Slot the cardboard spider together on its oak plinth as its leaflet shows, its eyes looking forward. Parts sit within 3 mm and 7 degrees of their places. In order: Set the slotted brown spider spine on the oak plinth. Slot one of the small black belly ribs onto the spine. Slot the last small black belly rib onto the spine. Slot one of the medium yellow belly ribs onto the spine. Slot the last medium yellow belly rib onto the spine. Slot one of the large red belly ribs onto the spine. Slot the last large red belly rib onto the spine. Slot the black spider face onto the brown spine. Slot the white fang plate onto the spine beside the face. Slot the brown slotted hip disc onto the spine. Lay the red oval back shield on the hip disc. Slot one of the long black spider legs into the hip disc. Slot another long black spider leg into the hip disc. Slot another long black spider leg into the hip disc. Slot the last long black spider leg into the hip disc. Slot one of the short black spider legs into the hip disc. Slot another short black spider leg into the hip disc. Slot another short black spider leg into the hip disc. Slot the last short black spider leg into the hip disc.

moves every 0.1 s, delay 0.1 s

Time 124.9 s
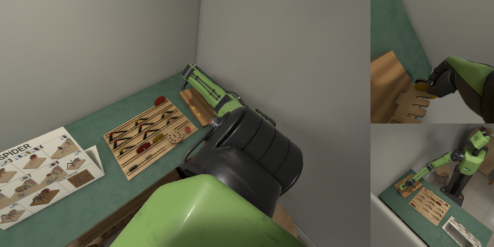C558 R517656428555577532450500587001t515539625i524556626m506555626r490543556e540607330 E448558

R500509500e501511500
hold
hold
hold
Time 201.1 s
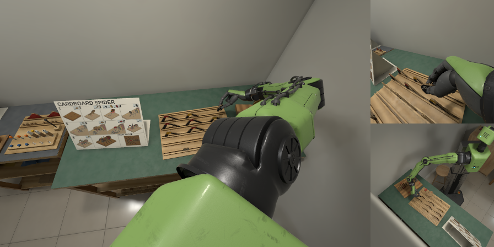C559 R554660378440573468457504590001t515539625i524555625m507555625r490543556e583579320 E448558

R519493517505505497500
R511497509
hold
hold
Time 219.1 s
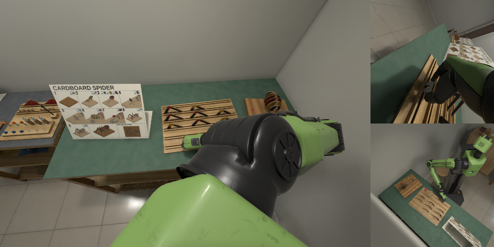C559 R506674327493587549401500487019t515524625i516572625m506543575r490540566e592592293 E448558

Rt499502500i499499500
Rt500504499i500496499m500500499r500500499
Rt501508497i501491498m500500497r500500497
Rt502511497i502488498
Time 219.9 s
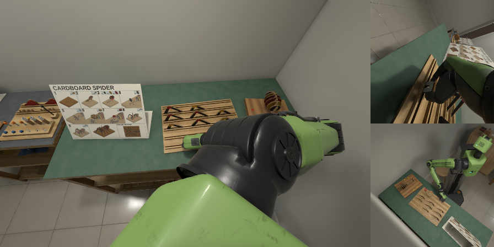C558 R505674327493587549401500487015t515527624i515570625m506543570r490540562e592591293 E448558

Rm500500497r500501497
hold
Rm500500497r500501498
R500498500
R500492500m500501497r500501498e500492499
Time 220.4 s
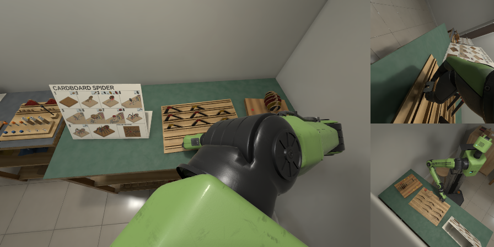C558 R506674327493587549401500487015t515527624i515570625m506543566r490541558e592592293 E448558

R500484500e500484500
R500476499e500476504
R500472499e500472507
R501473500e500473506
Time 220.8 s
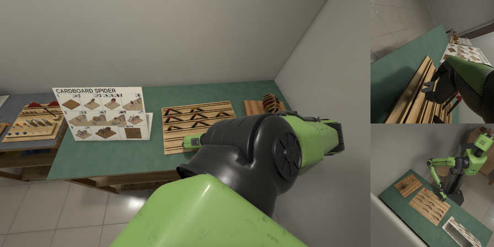C559 R505674327493587549401500487015t515527624i515570625m506544563r490542556e592591294 E448558

R501476500e500476503
R501477500e500478500
R501479499e500481497
R501485500e500486492
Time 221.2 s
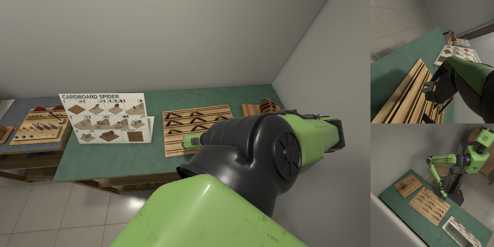C559 R505673326493587549401500486015t515527624i515570625m506544563r490542556e592590295 E448558

Re500495495
R500500500
hold
hold
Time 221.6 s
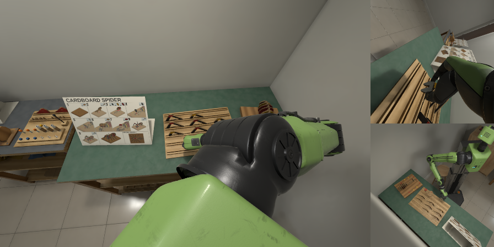C558 R506674327493587549401500487015t515527624i515570625m506544563r490542556e592592293 E448558

hold
B500500498
B500500487
B500500469
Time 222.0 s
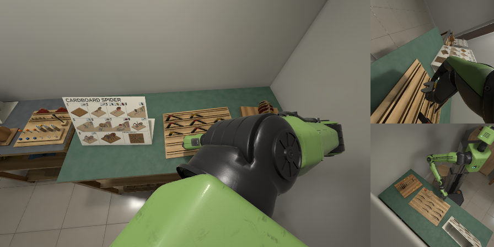C559 R506674327493587549401499487015t515527624i515570625m506544563r490542556e592592293 E448558

B500500452
B500500443
B500500442
B500500448
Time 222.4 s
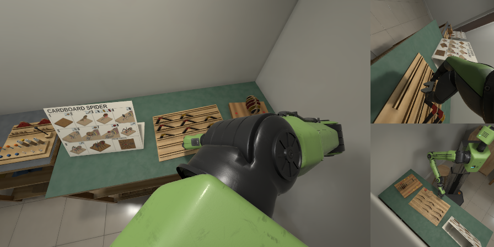C559 R506674326493587549401500487015t515527624i515570625m506544563r490542556e592592293 E448558

B500500462
B500500480
hold
hold
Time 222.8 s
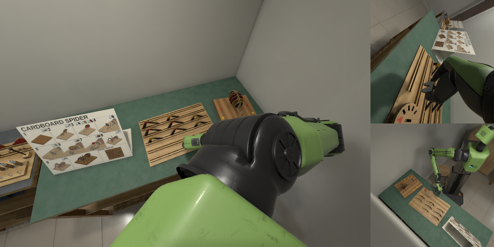C558 R506674327493587549401499487015t515527624i515570625m506544563r490542556e592592293 E448558

hold
hold
hold
R511502509498498498500
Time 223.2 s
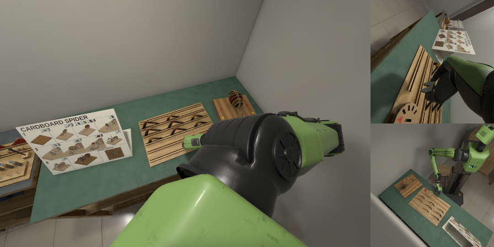C559 R506674327493587549401499487015t515527624i515570625m506544563r490542556e592592293 E448558

R523506519495496495500
R531511528493494495500
R536513533493494497500
R537512532494495499500
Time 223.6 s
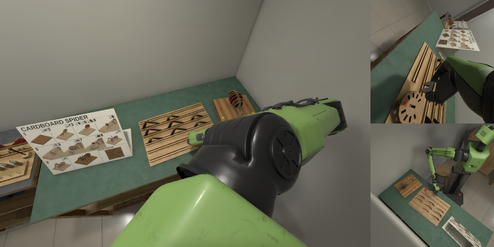C558 R514677333495590544402504481015t515527624i515570625m506544563r490542556e591581307 E448558

R537509528495495501500t500510498i502488497m500501499r500501500
R538507525496496503500
R539505524496497504500
R543502523497497504500
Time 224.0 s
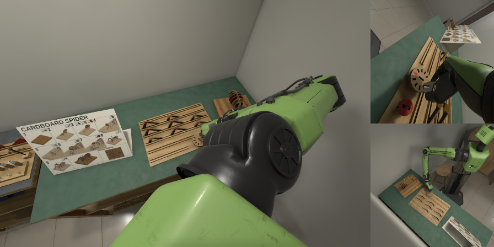C558 R530682346491593536403500474016t515526624i515569625m506545562r490543556e588574316 E448558

R546499520498498504500
R549495517499499503500
R550492514500499503500
R551490512502500503500
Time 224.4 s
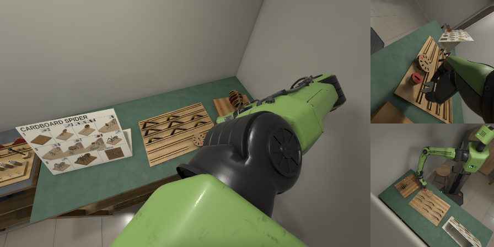C559 R550681355484594531405493471016t514526624i515569625m506545562r490543556e588574315 E448558

R551489510
R551489508503501501500
R550490507505502500500
R546492507507504499500
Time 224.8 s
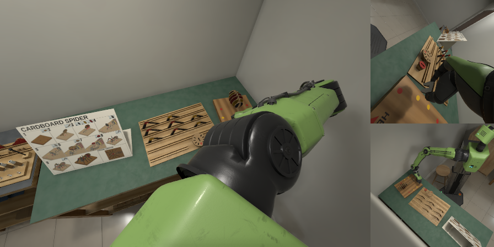C559 R572676359481592534405491471016t514526624i515569625m506545562r490543556e589576313 E448558

R541495506508506497500
R531500506508506497500
R521503505507505497500
R511504504
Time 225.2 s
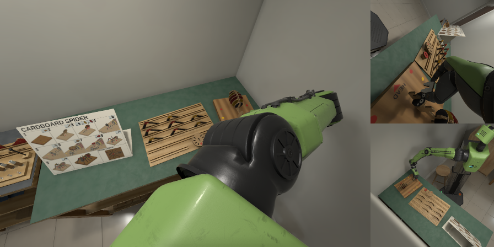C558 R590674362486588545403496477016t514526624i515569625m506545562r490543556e590582309 E448558

R503502502501501499500
hold
hold
hold
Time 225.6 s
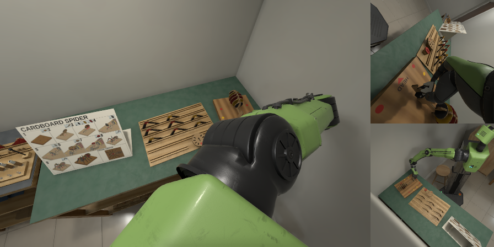C559 R593675363489587548402499479016t514526624i515569625m506545562r490543556e589583308 E448558

hold
R501500500
Rt502512498i501490498
hold
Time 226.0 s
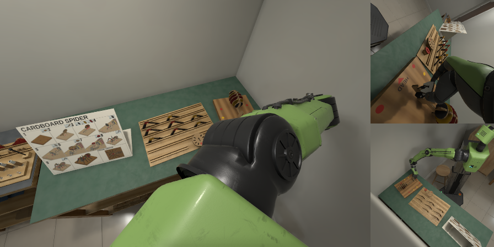C559 R593675363489587548402499479016t514526624i515569625m506545562r490543556e589583308 E448558

hold
hold
hold
R499501500500501501500
hold
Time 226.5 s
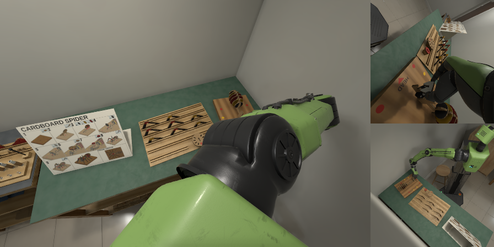C559 R593675364489587548402499479016t515527625i515570625m506545562r490543556e589583308 E448558

hold
hold
R500503500e500502500
R500509500e500509500
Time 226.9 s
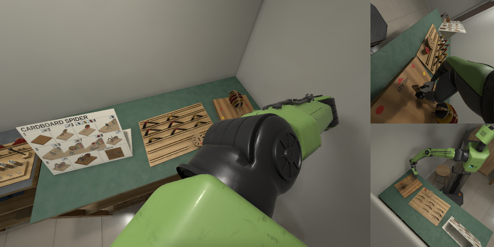C558 R593675364489587548402498480016t515527625i515570625m506545562r490543556e589584308 E448558

R500517500e500516500
R500522501e500521500
R500522501e500521501
R500516500e500516501
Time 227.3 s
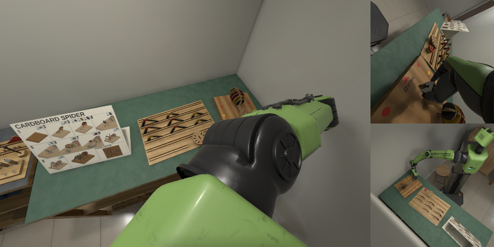C559 R593675364489587548402498480016t515527625i515570625m506545562r490543556e589583308 E448558

R500507500
hold
hold
hold
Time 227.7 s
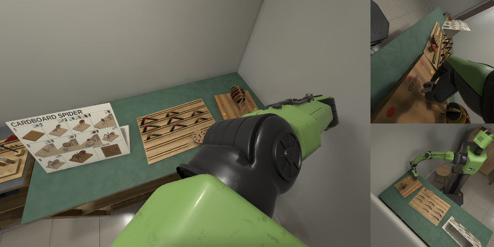C559 R593675364489587548402498480016t515527625i515570625m506545562r490543556e589584308 E448558

hold
R500501500t500510497
R500502500
R500503500
R500502500
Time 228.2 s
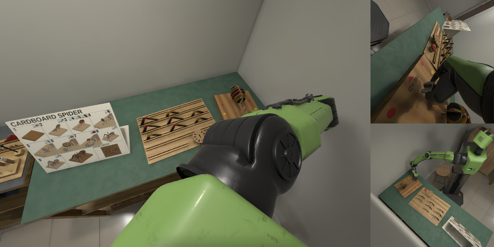C559 R593675364489587548402498480016t515526624i515569625m506545562r490543556e589583308 E448558

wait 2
Rt501510498
Rt501505499i501495499
Rt500499500i500501500
Rt500498500i500502500
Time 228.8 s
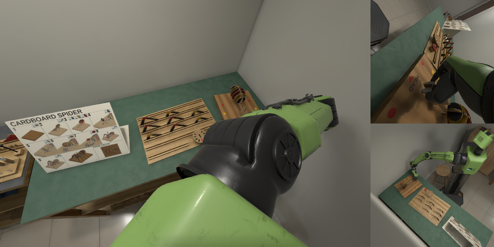C559 R593675364489587548402498480017t515526624i515570625m506545562r490543556e589584308 E448558

Rt500497500i500503500
Rt500496500i500503500
Rt500492500i500506500m500499503r500499503
Rm500499506r500499505
Ri500503500r500499505
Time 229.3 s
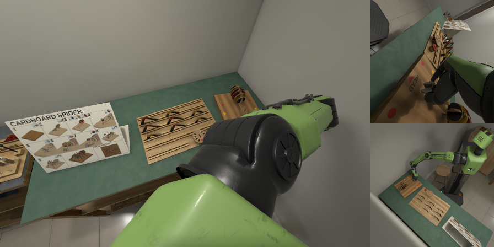C559 R593675364489587548402498480024t515521624i515575625m506545563r490543557e589584308 E448558

Rm500500506r500499505
Rm500500506r500499504
Rr500499504
Rm500499503
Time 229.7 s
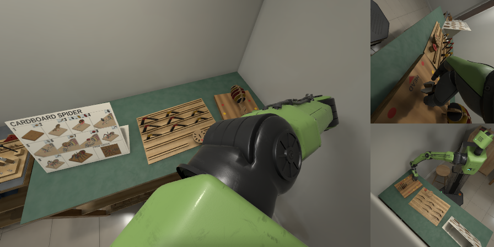C559 R593675364489587548402498480029t514516624i515578625m506544571r490541563e589584308 E448558

hold
Rm500500501
hold
R500497500
R500491500e500491501
R500482500e500482501
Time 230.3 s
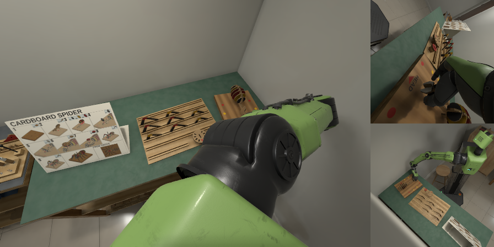C559 R593675364488587548402498480029t514516624i515578625m506544574r490541566e589584308 E448558

R499476499e500477500
R499476499e500477500
R499480499e500478499
R500488499e500486499
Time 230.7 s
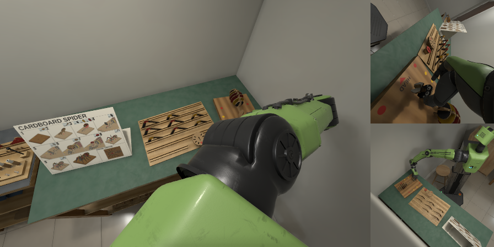C558 R593675364489587548402498480029t514516624i515578625m506544574r490541566e589585308 E448558

R500496499
hold
hold
hold
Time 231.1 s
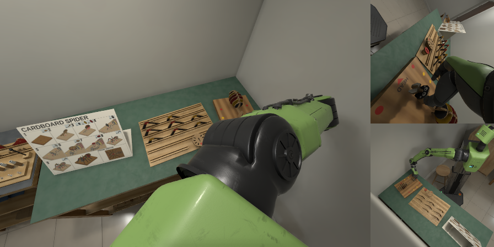C559 R593675363488587548402498480029t515516624i515578625m506544574r490541566e589584308 E448558

hold
Rt500499500i500501500
Rt500494501i501508501m499500509
Rt500484501i504518501m499511531
Rt501477499i506520500m499540547
Rt501478498i507518498m500553540
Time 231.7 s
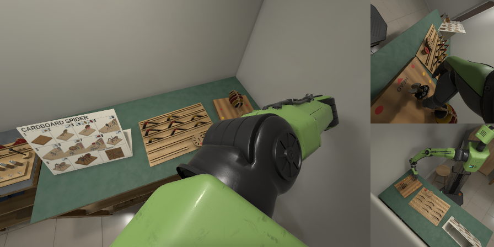C559 R593675363488587548402498480049t514506626i518591627m505547596r490541566e589584308 E448558

Rm501548519
Ri503506499m501528503
Rm501513499
hold
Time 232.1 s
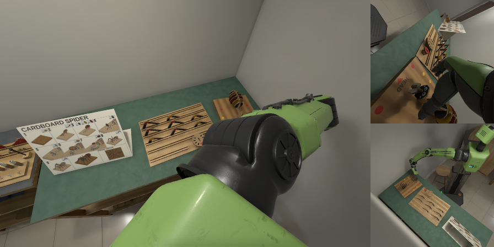C559 R593675364488587548402498480096t515488623i524605624m506603626r490541566e589584308 E448558

hold
hold
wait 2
R486499510496501498500t500505502i500499500m500499500
R471498520492503497500t500504501m500496500
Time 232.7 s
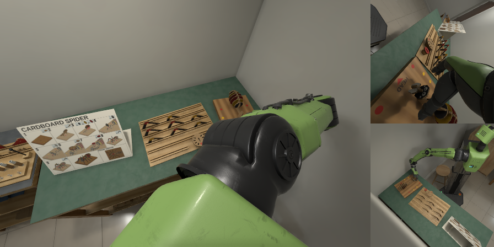C558 R593675364489587548402498481096t515488623i524604625m506606626r490541566e589584308 E448558

R458499522490504495500t500503501
R451501518489505495500
R447505509490507495500
R448509500492509495500
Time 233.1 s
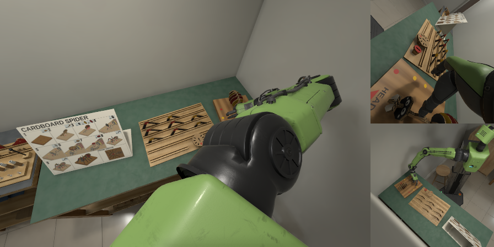C559 R574675372498594534401502487094t515492624i523598627m506603626r490541566e587575316 E448558

R450510492494509495500
R453509487496509496500
R456508484498510496500
R458505481499510496500
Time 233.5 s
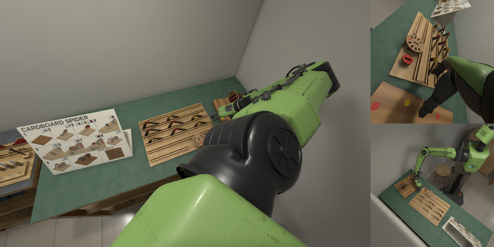C559 R553680368509596526400509501094t515491624i523598627m506603626r490541566e584569323 E448558

R461502477499510497500
R464500474500510498500
R465498472501511499500
R467495470501512500500
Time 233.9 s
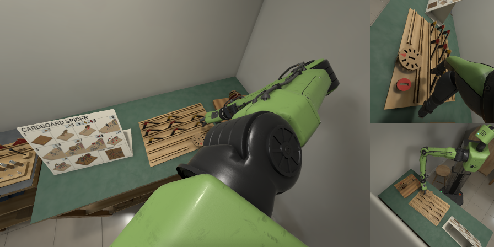C559 R537681358517596523402513516094t515491624i523598627m506603626r490541566e583569324 E448558

R470495468501512502500
R472497469501512505500
R477500475501510506500
R484502482501508505500
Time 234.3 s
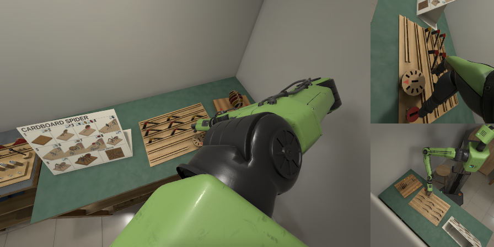C559 R524679344517596521406509534094t515491624i523598627m506603626r490541566e588576315 E448558

R491502491
R496501498500501501500
hold
hold
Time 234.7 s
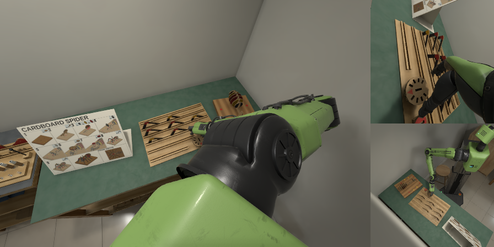C559 R520680341515597521408505539094t515491624i523598627m506603626r490541566e590584307 E448558

hold
hold
hold
R500501500
hold
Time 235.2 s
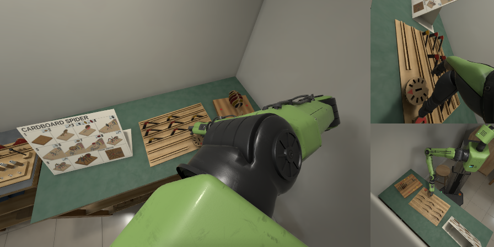C558 R520680341514597521408505539094t515491624i523598627m506603626r490541566e590584307 E448558

hold
hold
R500502500
R500509500e500509500
R499516500e500517499
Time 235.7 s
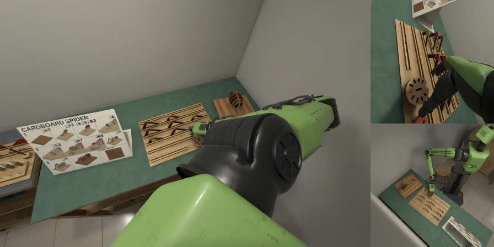C558 R521680341515597521408505539094t515491624i523598627m506603626r490541566e590584307 E448558

R499519500e500519500
R499515500e500516500
R500507500e500507500
hold
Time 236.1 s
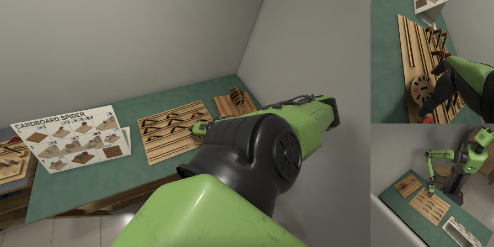C559 R521680341515597521408505539094t515491624i523598627m506603626r490541566e590584307 E448558

R500500499
hold
hold
R500509500501500502500
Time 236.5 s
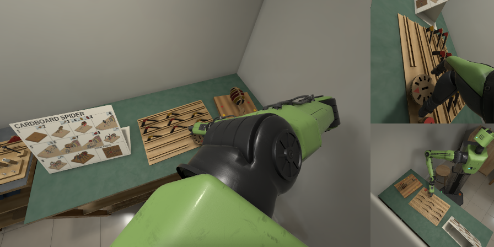C558 R521680341514597521408505539094t515491624i523598627m506603626r490541566e590584307 E448558

R500517500503500504500
R500517500503501504500
R499513499
R499507499501500501500
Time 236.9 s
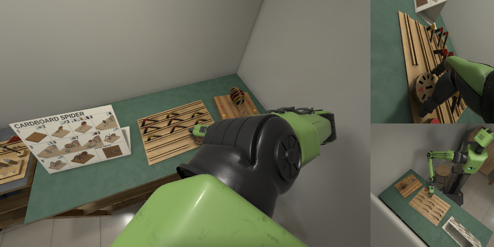C558 R521686341511597524408501539094t515491624i523598627m506603626r490541566e590591299 E448558

R499503500
R499501501500500500500
R500500500
hold
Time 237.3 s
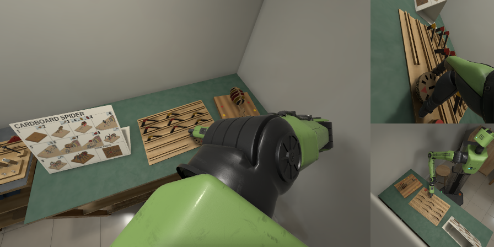C559 R520688341510596525408499540094t515491624i523598627m506603626r490541566e589594296 E448558

hold
hold
hold
R500499500
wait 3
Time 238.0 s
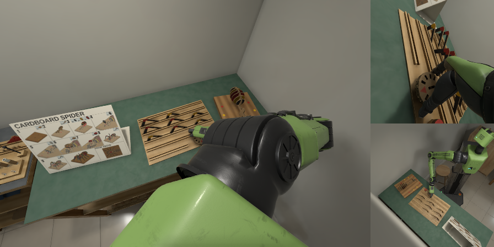C559 R520687341510596524408499540094t515491624i523598627m506603626r490541566e589594297 E448558

Rt500505500i500501499m500496500
Ri500501499
Rt500504500i500502499m500496500
Rt500504500m500495500
Rt500505500
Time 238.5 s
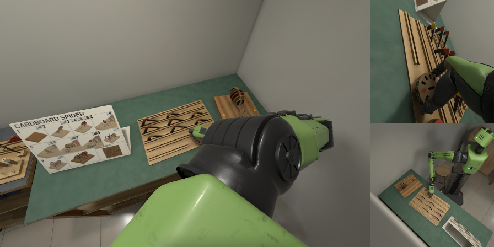C559 R520687341510596524408499540086t515496624i523596627m506598626r490541566e589594297 E448558

Rt499500500i501506498m500495500
Ri501508498m500495500
Rt500499500m500495500
Rm501500500
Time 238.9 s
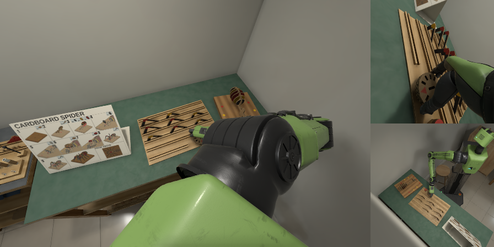C559 R520687341510596524408499540085t515496624i524600626m506592625r490541566e589594297 E448558

Rt500506501i499500500m500499500
Rt500511501i499496501m500498499r500500498
Rt500514502i500495502m500494500r500500497
Rt500511501i500496501
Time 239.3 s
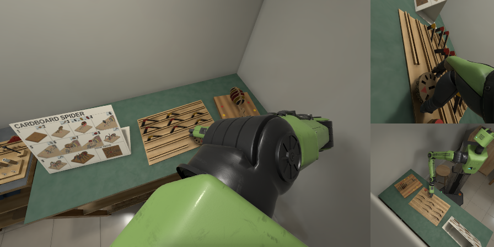C559 R520687341510596524408499540082t515500625i523600626m506594625r490541565e589594297 E448558

Ri500497501m500491500r500500497
Rm500489499r500500497
hold
Rr500500497
Rm500492500
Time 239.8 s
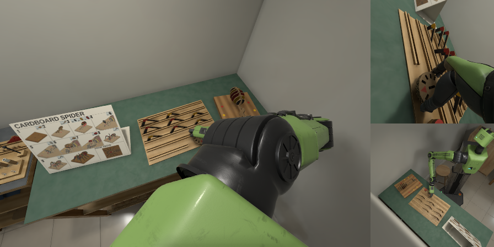C559 R520687341510596524408499540080t516500625i523597627m506593625r490541561e589594297 E448558

hold
R499498500t499509500r500501498
R499491500e500492500
R500483500e500483500
R501476499t499510501i500499500m500491500r500501499e501476502
